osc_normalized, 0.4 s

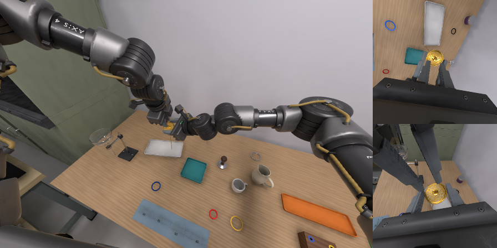R 545 158 320, 42 77 -48, 90 -30 30, 54. L 527 162 365, 37 -4 -93, 92 -10 38, 22. Head 9 41. Camera 133 13 713, 74 11 -66, 15 -99 0

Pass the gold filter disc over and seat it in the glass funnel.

[0.000, 0.000, 0.000, 0.000, 0.000, 0.000, 0.09, 0.064, -0.011, -0.185, -0.013, -0.001, 0.001, 0.59, 0.000, 0.000]
